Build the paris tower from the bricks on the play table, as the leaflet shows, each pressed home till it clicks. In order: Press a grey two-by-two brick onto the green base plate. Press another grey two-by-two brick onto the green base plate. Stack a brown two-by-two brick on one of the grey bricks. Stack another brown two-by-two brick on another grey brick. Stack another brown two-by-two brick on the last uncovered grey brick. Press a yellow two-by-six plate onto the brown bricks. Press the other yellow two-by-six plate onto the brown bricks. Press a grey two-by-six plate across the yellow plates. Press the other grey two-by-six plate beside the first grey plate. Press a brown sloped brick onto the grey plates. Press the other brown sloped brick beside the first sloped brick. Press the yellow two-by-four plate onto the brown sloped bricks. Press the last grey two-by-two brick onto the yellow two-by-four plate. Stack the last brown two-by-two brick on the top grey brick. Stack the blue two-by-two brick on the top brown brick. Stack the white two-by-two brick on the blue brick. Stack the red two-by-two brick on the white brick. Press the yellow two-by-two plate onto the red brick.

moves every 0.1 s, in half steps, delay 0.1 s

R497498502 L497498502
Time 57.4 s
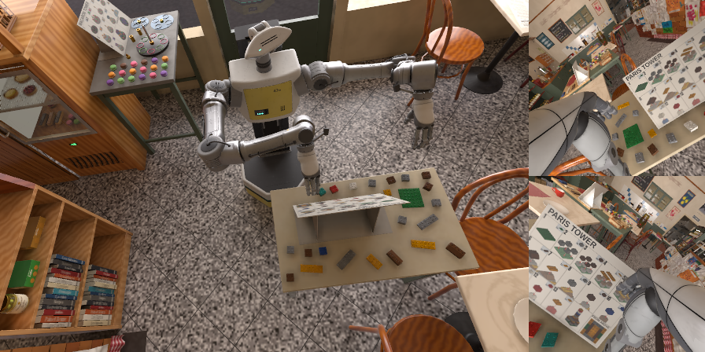C562 R519751375500600500515500401104t509490633i525612635m507613635r489613631e430706383 L618735412500600500485500599104t509510633i525388635m507387635r489387631e630738505

R497496502 L497496502
R498490501e503494500 L497488502e500490500
R498480501e503484500 L498480501e500482500
R497472502e503476500 L498472501e500474500
R497464502e503470500 L497464502e500468500
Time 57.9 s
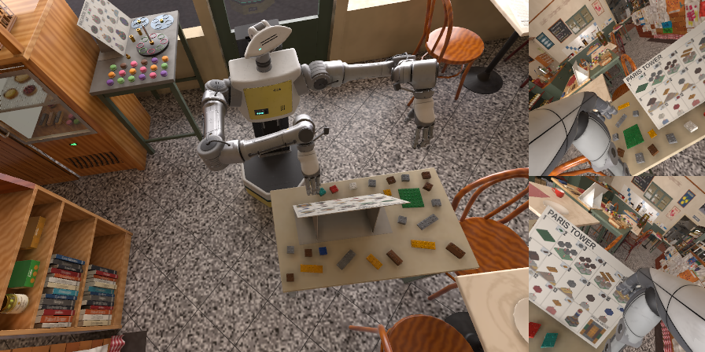C562 R520748375500600500515500401104t509490633i525612635m507613635r489613631e430703383 L618732412500600500485500599104t509510633i525388635m507387635r489387631e630734505

R498458501e503464500 L497456502e500460497
R498452501e503460500 L497452502e500456497
R497454502e503460500 L497454502e500456500
R497456502e503460500 L498456504e500458500
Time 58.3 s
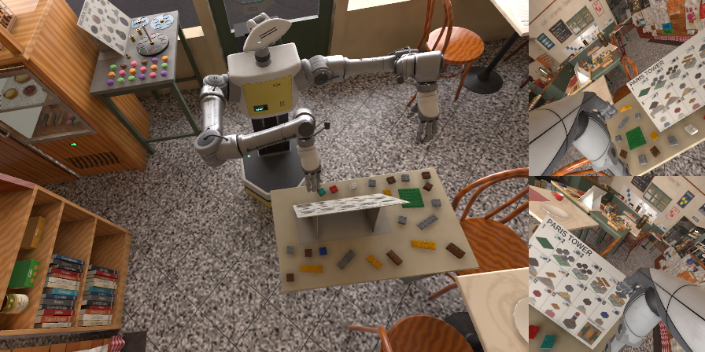C562 R520739375500600500515500401104t509490633i525612635m507613635r489613631e430694383 L618723412500600500485500599104t509510633i525388635m507387635r489387631e630725505

R497460502e503462500 L500458503e500460500
R497462502e503466500 L498460501e499462498
R497464502e503468500 L497464502e500464497
R498468501e504470499 L497466502e500468500
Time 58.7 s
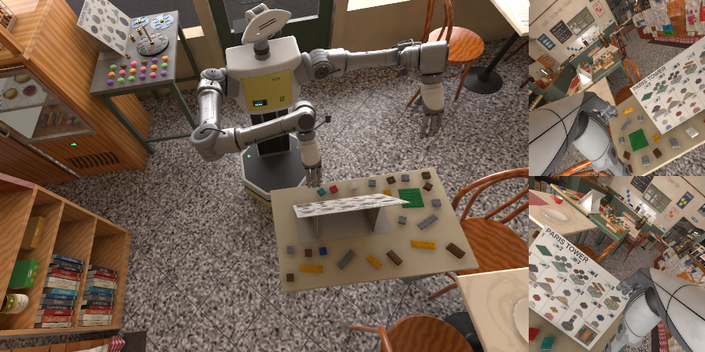C562 R519731375500600500515500401104t509490633i525612635m507613635r489613631e430686383 L618715412500600500485500599104t509510633i525388635m507387635r489387631e630717505

R498464501e504466499 L497462502e500464500
R497460502e504464499 L497460502e500460500
R497456502e503462500 L497456502e500458500
R497462502e503466500 L497460502e499462498
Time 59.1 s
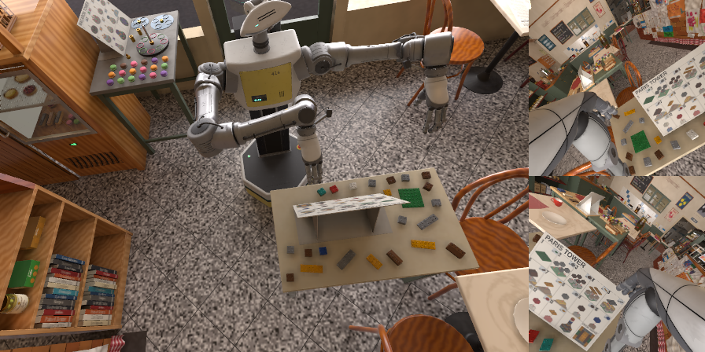C562 R519723375500600500515500401104t509490633i525612635m507613635r489613631e430678383 L618707412500600500485500599104t509510633i525388635m507387635r489387631e630709505

R497462502e503466500 L497462502e500464497
R497464502e504468499 L497464502e500466500
R498460501e504464499 L497460502e500460500
R498458501e504462499 L497458502e500458500
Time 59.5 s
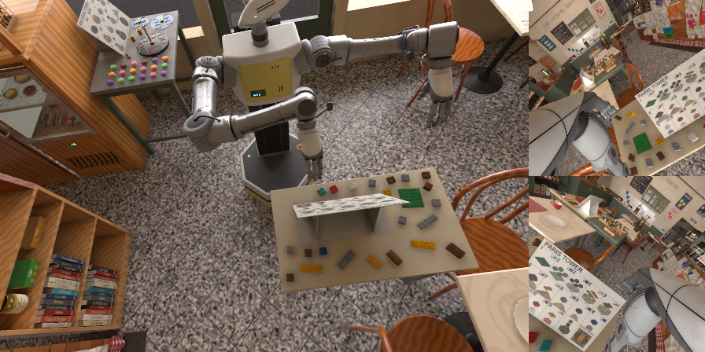C562 R519715375500600500515500401104t509490633i525612635m507613635r489613631e430670383 L618699412500600500485500599104t509510633i525388635m507387635r489387631e630701505

R497456502e503458500 L497454502e500456500
R497458502e503460500 L497456502e499458498
R497456502e503460500 L497456502e500458497
R497458502e503462500 L498458501e500460500
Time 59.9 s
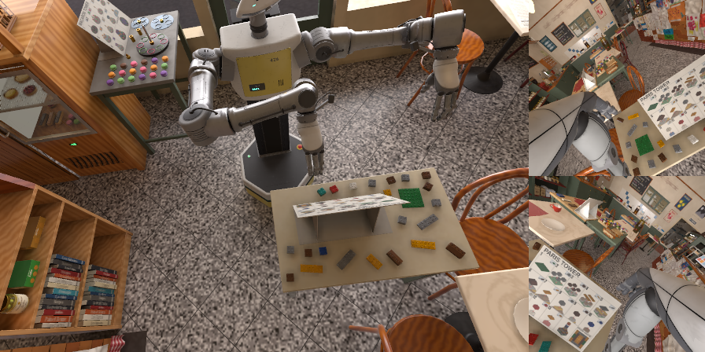C562 R519706375500600500515500401104t509490633i525612635m507613635r489613631e430661383 L618690412500600500485500599104t509510633i525388635m507387635r489387631e630692505

R497462502e503466500 L498460501e500462500
R497464502e504468499 L497462502e500464500
R497458502e504462499 L497458502e500460500
R497454502e504458499 L497454502e500456500
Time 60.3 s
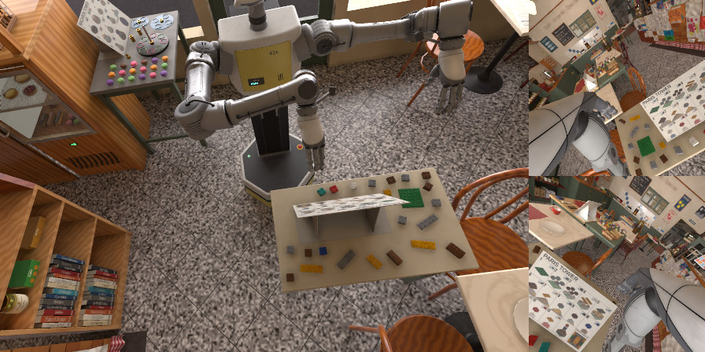C562 R519698375500600500515500401104t509490633i525612635m507613635r489613631e430652383 L618682411500600500485500599104t509510633i525388635m507387635r489387631e630684505

R497452502e503456500 L495452504e500454500
R497456502e503460500 L495456504e500456500
R497460502e504464499 L497460502e500460500
R498460501e504462499 L498458501e500460500
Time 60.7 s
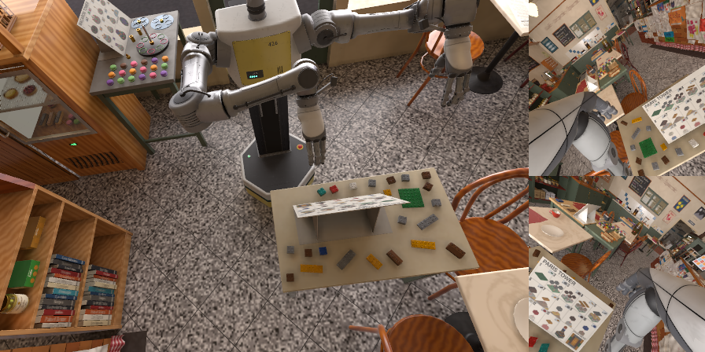C562 R519688375500600500515500401104t509490633i525612635m507613635r489613631e430643383 L618672412500600500485500599104t509510633i525388635m507387635r489387631e630674505

R498458501e504460499 L498458501e500458500
R497464502e504464499 L498464504e500462500
R495472504e503472500 L496472505e500472500
R497480502e503484500 L495480504e500482500
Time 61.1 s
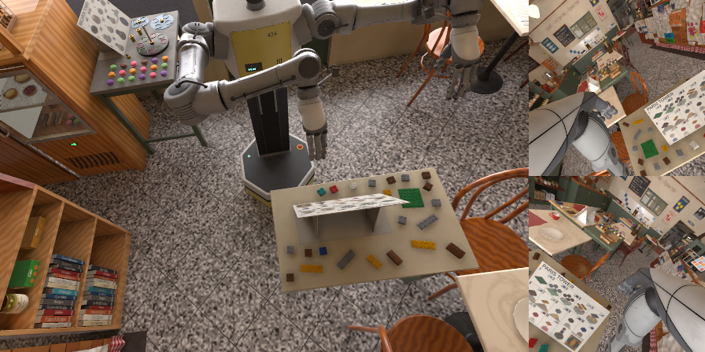C562 R520680375500600500515500401104t509490633i525612635m507613635r489613631e430635383 L618665412500600500485500599104t509510633i525388635m507387635r489387631e630667505

Re504494499 L497488502
hold
R497498502
hold
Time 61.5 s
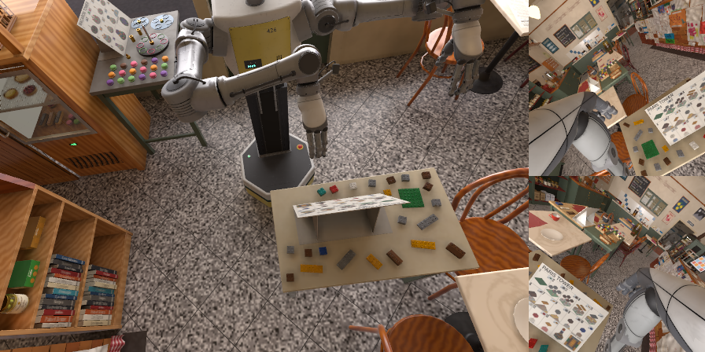C562 R520679375500600500515500401104t509490633i525612635m507613635r489613631e430634383 L618663412500600500485500599104t509510633i525388635m507387635r489387631e630666505

hold
R481496502
R463496500
R442498499
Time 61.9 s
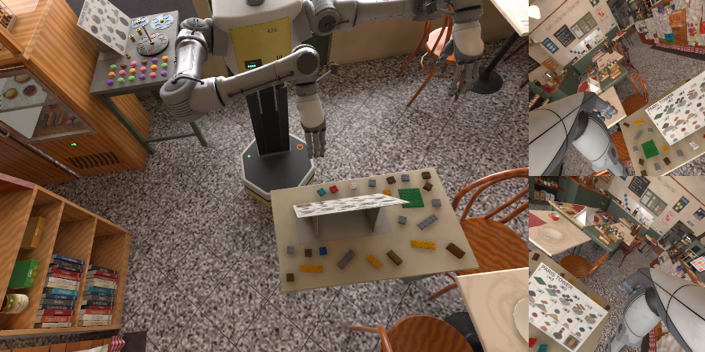C562 R516679375500600500515500401104t509490633i525612635m507613635r489613631e426634383 L618663412500600500485500599104t509510633i525388635m507387635r489387631e630666505

R428498497
R414496495
R405496497
R400498497 L497498502
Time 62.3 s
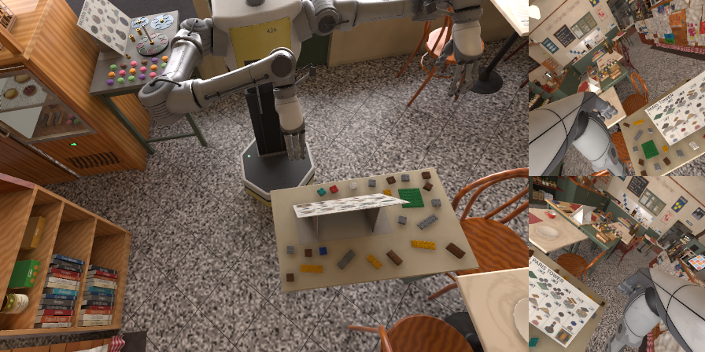C562 R499679373500600500515500401104t509490633i525612635m507613635r489613631e409634383 L618663412500600500485500599104t509510633i525388635m507387635r489387631e630666505

R399496496
R401496495
R401496495e404512525
R401498495
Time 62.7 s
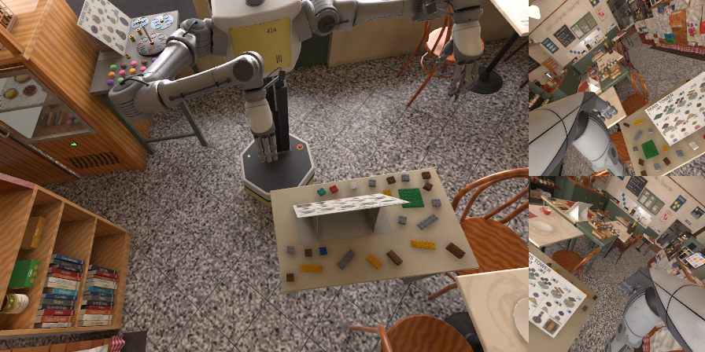C562 R478678372500600500515500401104t509490633i525612635m507613635r489613631e387636387 L618663412500600500485500599104t509510633i525388635m507387635r489387631e630666505

R401498495
R401498495
R400498497500500500500
R400498497
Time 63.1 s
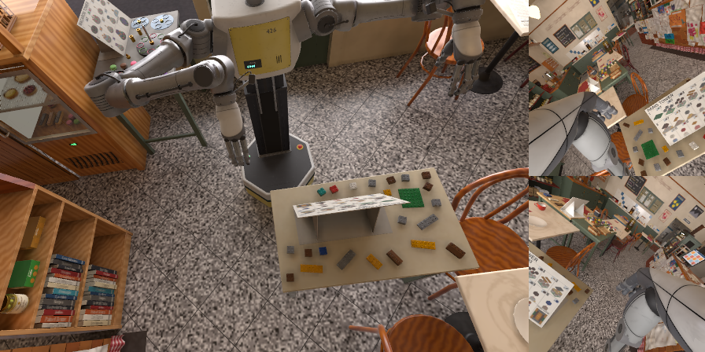C562 R457678371500600500515500401104t509490633i525612635m507613635r489613631e365637398 L618663412500600500485500599104t509510633i525388635m507387635r489387631e630666505

R401496495
R401498495
R401498495
R401498495
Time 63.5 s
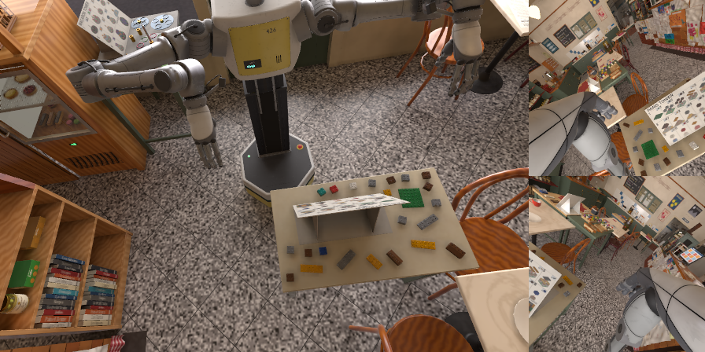C562 R435678369500600500515500401104t509490633i525612635m507613635r489613631e346637415 L618663412500600500485500599104t509510633i525388635m507387635r489387631e630666505

R400496497
R400498497
R401498495
R401498495
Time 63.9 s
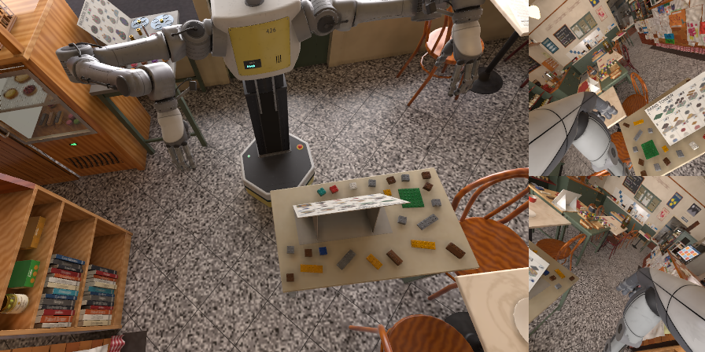C562 R414678368500600500515500401104t509490633i525612635m507613635r489613631e334635436 L617663412500600500485500599104t509510633i525388635m507387635r489387631e630666505

R402498496
R402498496
R405498497
R418498497
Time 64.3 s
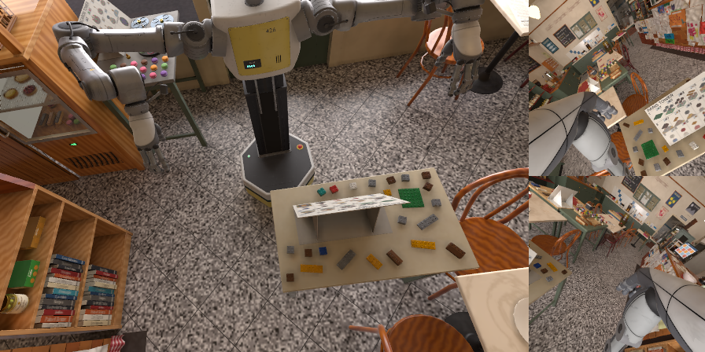C562 R393678367500600500515500401104t509490633i525612635m506613635r489613631e328629455 L617663412500600500485500599104t509510633i525388635m507387635r489387631e630666505

R435498497
R456498498
R476498501
R488498501
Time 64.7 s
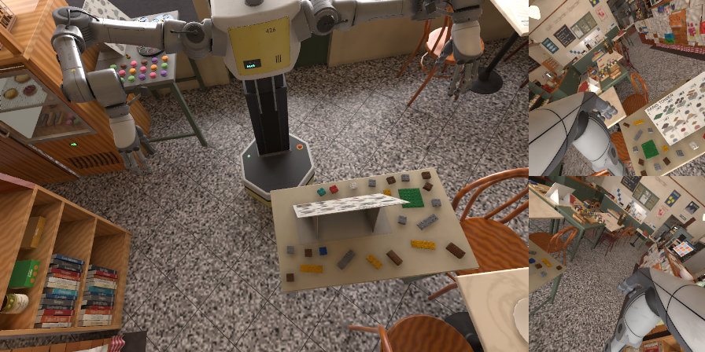C562 R383677366501600500515500401104t509490633i525612635m506613635r489613631e328626462 L617663412500600500485500599104t509510633i525388635m507387635r489387631e630666505

hold
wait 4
R499498506
hold
hold
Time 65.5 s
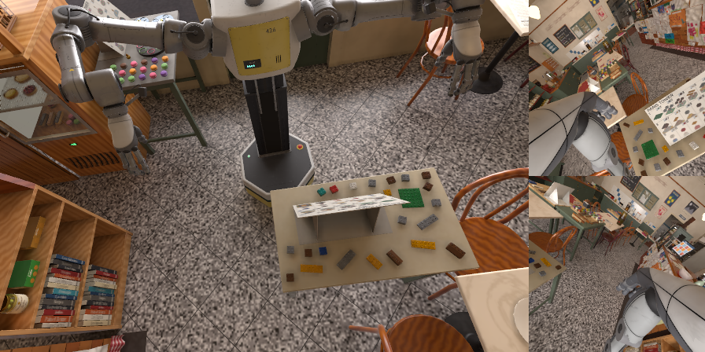C562 R383677367500600500515500401104t509490633i525612635m506613635r489613631e328626463 L617663411500600500485500599104t509510633i525388635m507387635r489387631e630666505

hold
B501502499
B504507496
B509515491
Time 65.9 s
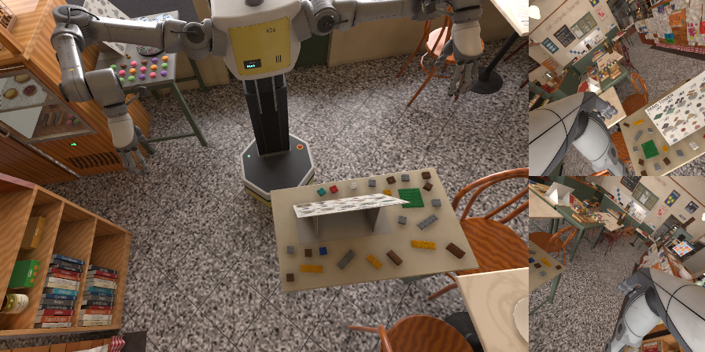C562 R383677367501600500515500401104t509490633i525612635m506613635r489613631e329626463 L617663411500600500485500599104t509510633i525388635m507387635r489387631e631666504

B513523485
B518531481
B522538477
B526543473
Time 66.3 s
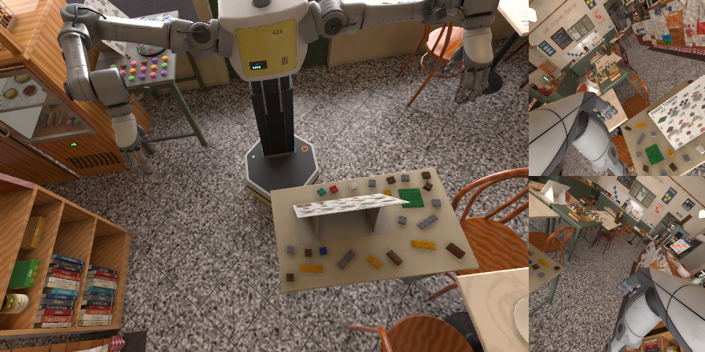C562 R388677366501600500510500401104t509490633i525612635m506613635r489613631e341626465 L624662399500600500490500600104t509510633i525388635m507387635r489387631e644666490

B529549469
B532553467
B534556465
B535558464
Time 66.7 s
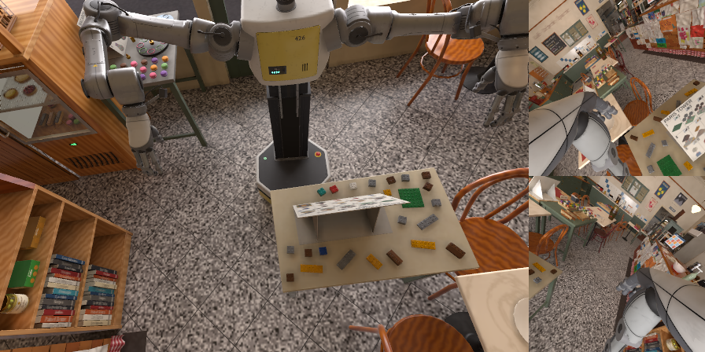C562 R398677365501600500501500400104t509490633i525612635m506613635r489613631e361626467 L637663376500600500500500600104t509510633i525388635m507387635r489387631e666665462

B536559463
B536560463
B535559463
B534556464
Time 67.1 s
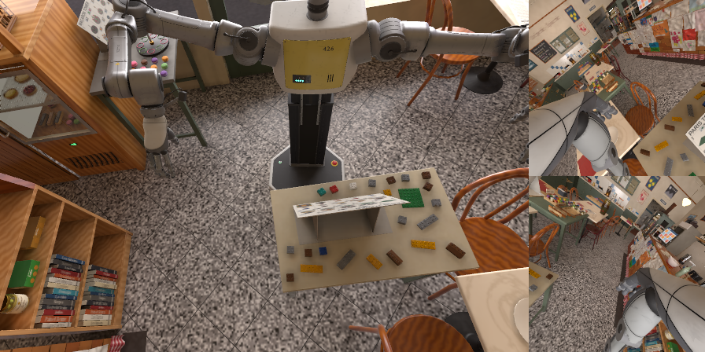C562 R411677362500600500490500401104t509490633i525612635m506613635r489613631e385626468 L649663345500600500511500599104t509510633i525388635m507387635r489387631e687666429

B532553467
B529549470
B526544473
B522537476
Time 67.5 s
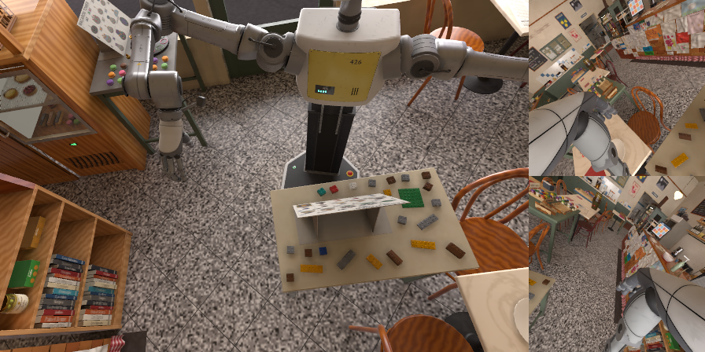C562 R421677358500600500480500402104t509490633i525612635m506613635r489613631e405626467 L657663318500600500520500598104t509510633i525388635m507387635r489387631e702666399

B518531481
B514524485
B509516490
B504507495
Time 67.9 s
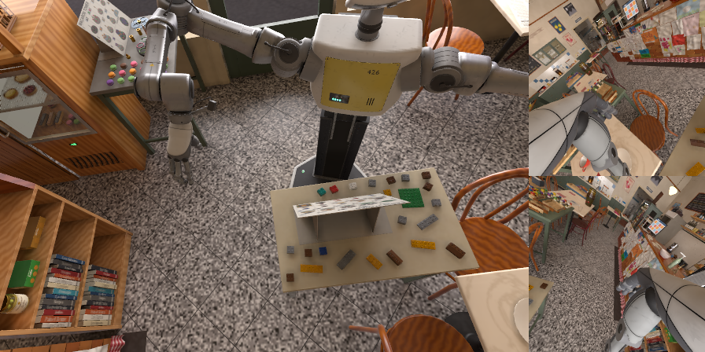C562 R426677355500600500475500403104t509490633i525612635m506613635r489613631e415625466 L660663303500600500526500597104t509510633i525388635m507387635r489387631e708666384

hold
hold
hold
hold
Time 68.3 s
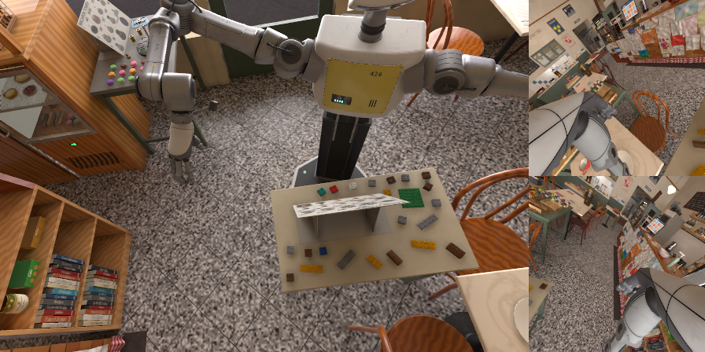C562 R426677356500600500474500403104t509490633i525612635m506613635r489613631e415626466 L659662303500600500526500597104t509510633i525388635m507387635r489387631e708666383

hold
hold
hold
hold
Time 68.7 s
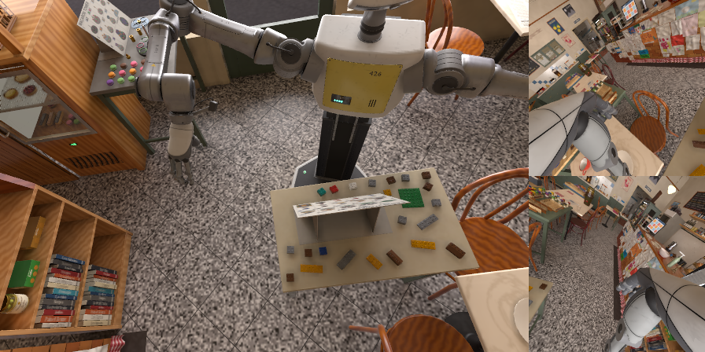C562 R426677355500600500474500403104t509490633i525612635m506613635r489613631e415626465 L659663302500600500526500597104t509510633i525388635m507387635r489387631e708666383

hold
hold
hold
Lr499514501
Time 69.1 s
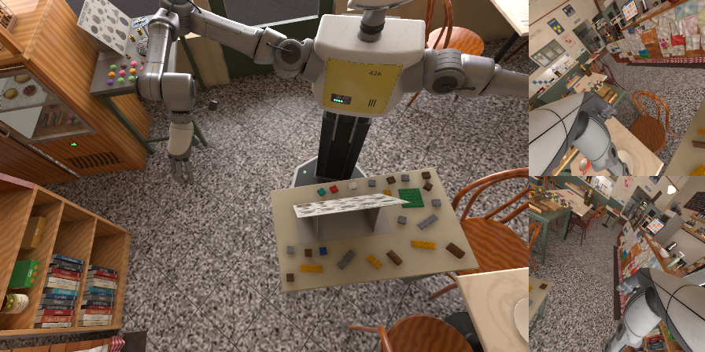C562 R426677356500600500474500403104t509490633i525612635m506613635r489613631e415626465 L659663303500600500526500597104t509510633i525388635m507387635r489387631e708666383

Lr499542493
Li501500500r500565465
Lr501554446
Lr502527452
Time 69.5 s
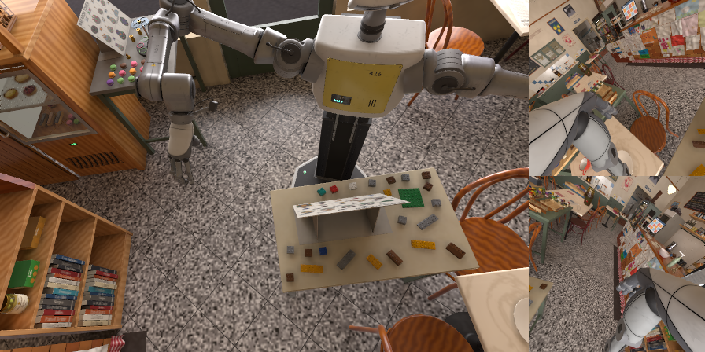C562 R426677356500600500474500403104t509490633i525612635m506613635r489613631e415626465 L659663302500600500526500597104t509510633i525388635m507387635r487444612e708666383

hold
Lr501501492
Lr500499495
L498500501r500499496
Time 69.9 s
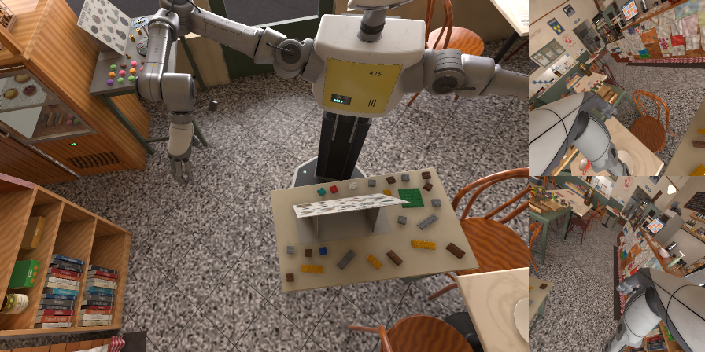C562 R426677356500600500474500403104t509490633i525612635m506613635r489613631e415626465 L659663302500600500526500597104t509510633i526388635m507387635r490458575e708666383

L493502500500504500500
L480508497502510499500
L468514491502518499500e493496480
L456520488502524499500e490498473
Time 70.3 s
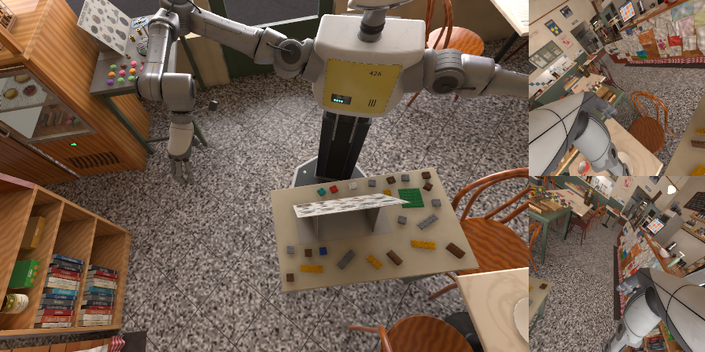C562 R426677356500600500474500403104t509490633i525612635m506613635r489613631e415626465 L656664301501600501531499595104t509510633i526388635m507387635r489456571e707665381

L445526486502528499500e490494473
L438532487503532498500e490490473
Re498502497 L430534487502538499500
L423538491502540499500e485490464
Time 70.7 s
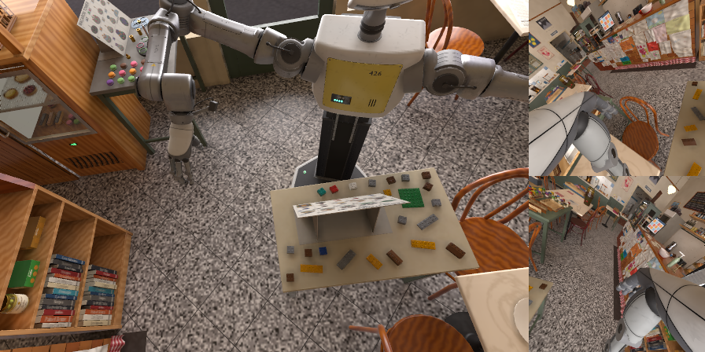C562 R426677355500600500474500403104t509490633i525612635m506613635r489613631e415625465 L644670298503600503552495586104t509510633i526388635m507387635r489456571e705663375

L420544493502542499500e484486462
Re499502496 L419542496500544500500e482480463
Re499502496 L421546502501544502500e482482466
Re498502494 L425548507502544503500e482476466
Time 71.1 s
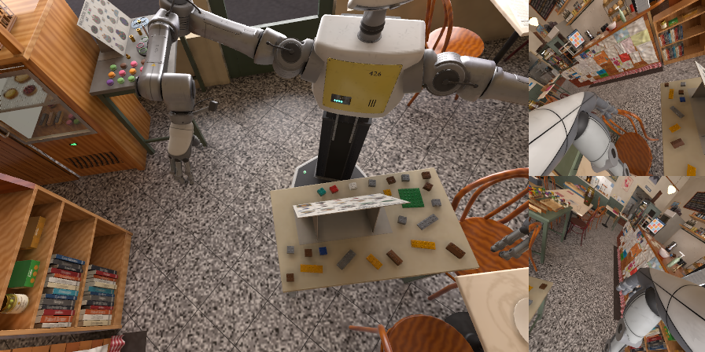C562 R426677355500600500474500403104t509490633i525612635m506613635r489613631e415626465 L627680296507600504576493565104t509510633i526388635m507387635r489456571e701658367

L432548509501542504500e483476470
L438546511501538504500e481470472
L445546514499536506500e482466476
L455544514499532506500e484470479
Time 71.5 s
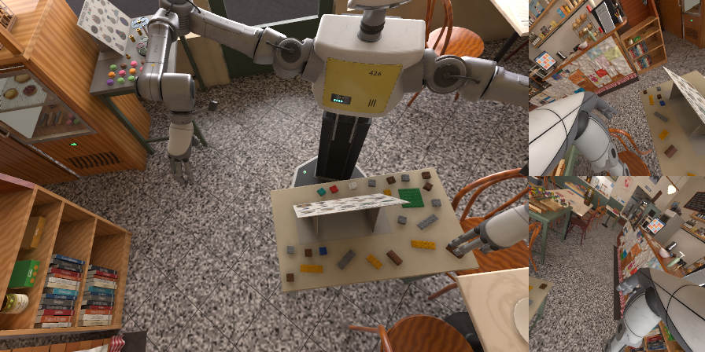C562 R426678356500600500474500403104t509490633i525612635m506613635r489613631e415626465 L612691298507600504592492539104t509510633i526388635m507387635r489456571e697652361

L465538514499528506500e488472484
L474538515499524506500e486468485
L480536513499520506500e490472490
L486530511499516506500e492476493
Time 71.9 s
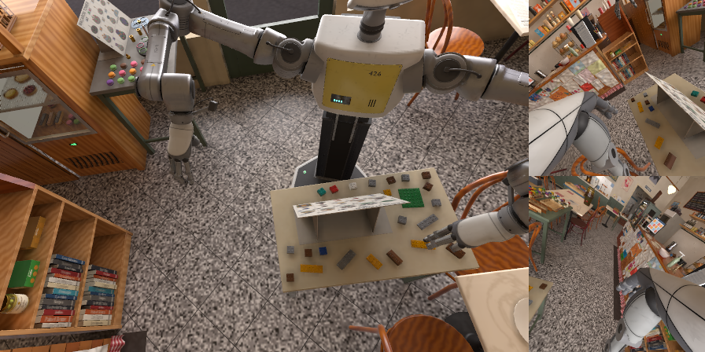C562 R426677356500600500474500403104t509490633i525612635m506613635r489613631e415626466 L605700300504600502598495520104t509510633i526388635m507387635r489456571e694645358

L491524512498512507500e491476494
L494520509498510504500e494482495
L499516508498508504500e495486496
L499514506498506504500e495488496
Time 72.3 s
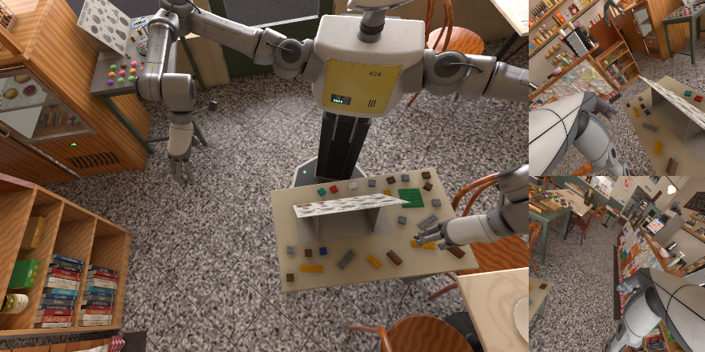C562 R426677356500600500474500403104t509490633i525612635m506613635r489613631e415625466 L602706302501600501599499511104t509510633i526388635m507387635r489456571e693641357

L501510504498504501500e495490496
L502504503
hold
hold
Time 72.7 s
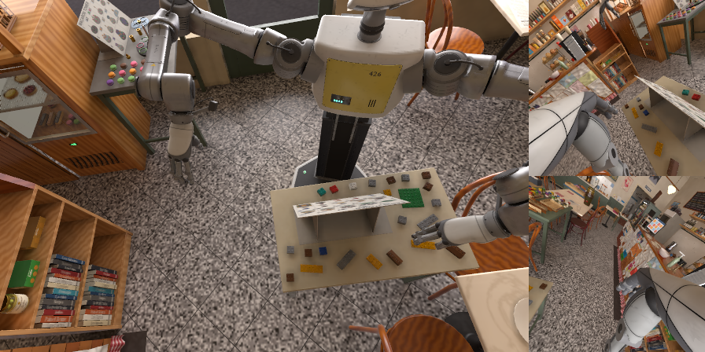C562 R426677356500600500474500403104t509490633i525612635m506613635r489613631e415626466 L602708302500600500600500508104t509510633i526388635m507387635r489456571e693639357

hold
hold
L501498504
hold
L502498503
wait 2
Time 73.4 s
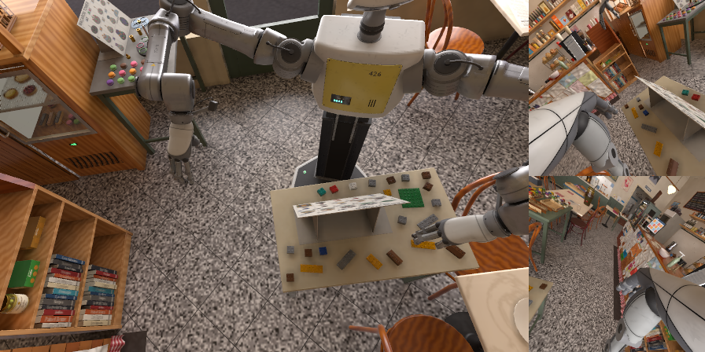C562 R426677356500600500474500403104t509490633i525612635m506613635r489613631e415626466 L603707302500600500600500508104t509510633i526388635m507387635r489456571e693639358

L508512511
L518528521
L528544531500494503500
L536556538498484501500t501496501i500502501m500502500
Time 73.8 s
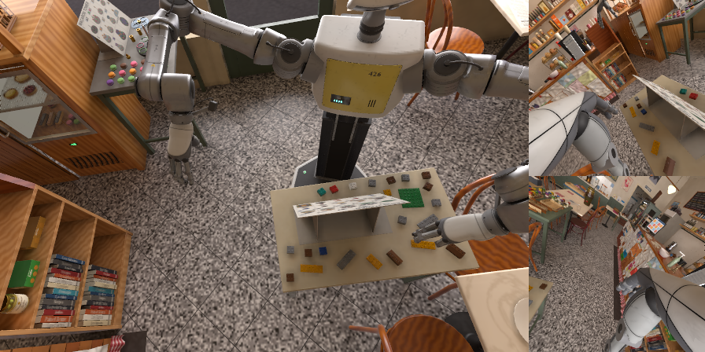C562 R426677355500600500474500403104t509490633i525612635m506613635r489613631e415626466 L606713306500600500599500510104t509510633i526388635m507387635r489456571e695640361

L542570543500474500500t501493501i500506501m500505500
L547578550500468500500t502490501i500509501m500509500
L548582551500464500500t502490500i500509500m500510500
L547582552500464500500t502491500i500503498m500511500
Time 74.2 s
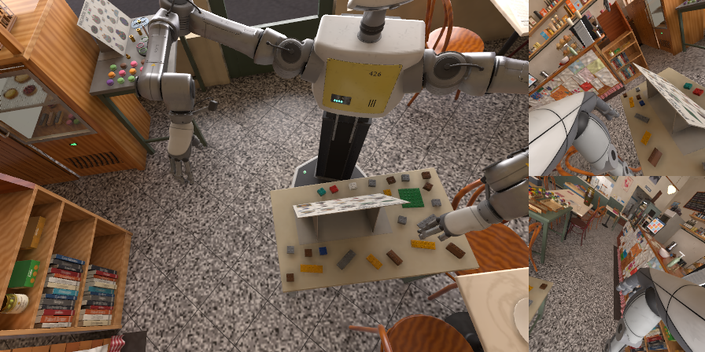C562 R426677356500600500474500403104t509490633i525612635m506613635r489613631e415626465 L616730315500600500595500533086t510500634i526399638m506396635r489456571e701640371

L540578550498466501500t502491500m500511500
L535574546498468501500t502490500i500502498m500511500
L528574547500470500500t502490500i500506500m500511500
L520578547500470500500t502490500i500510500m500511500
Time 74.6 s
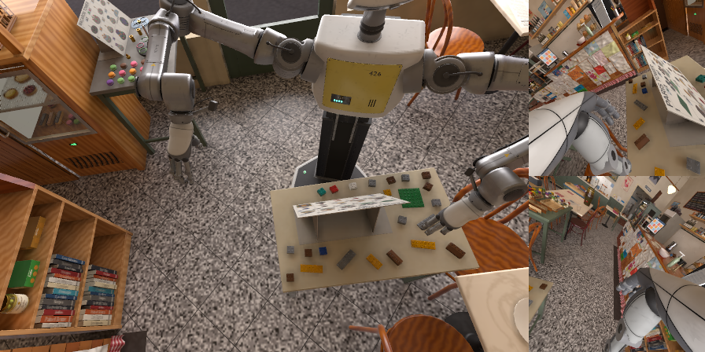C562 R426677356500600500474500403104t509490633i525612635m506613635r489613631e415626465 L623746325500600501584499554066t512488634i525403635m506409635r489456571e705646378

L516584548498468501500t502491500i500511500m500511500
L509590548498466501500t501492500i500511500m500505500
L502596549498464501500t500498500i500511500m500505500
L493596548498464501500t500498500i500505500
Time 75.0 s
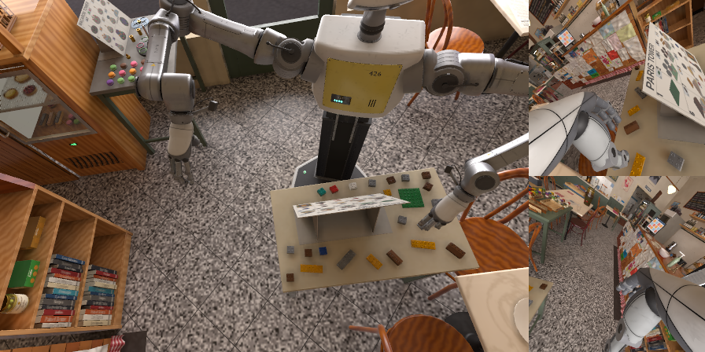C562 R426677356500600500474500403104t509490633i525612635m506613635r489613631e415626465 L625766335500600500567500574045t514479634i526416635m506419635r489456571e708666384

L488596547500464500500t500498500i500505500e494626539
L485596546499464498500t500494499m500503499e484626542
L487594542499466498500t500501500i500501500m501500500
L489584536500470500500t500501500i500501500
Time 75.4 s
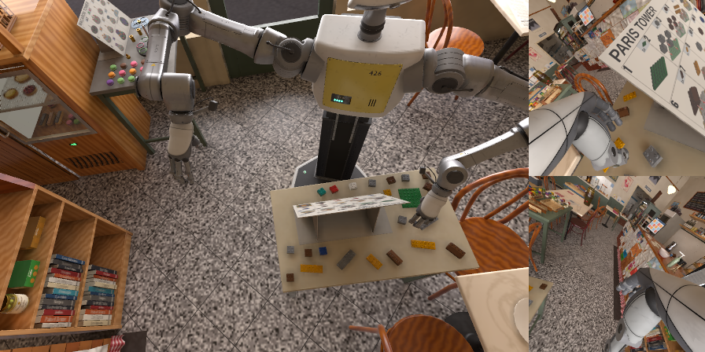C562 R426677356500600500474500403104t509490633i525612635m506613635r489613631e415626465 L622787345499600500545500589038t514476634i525421635m507423635r489456571e706693394

L492572526500478500500t500502500
L496556515499486498500
L498540507m499500500
L500524503
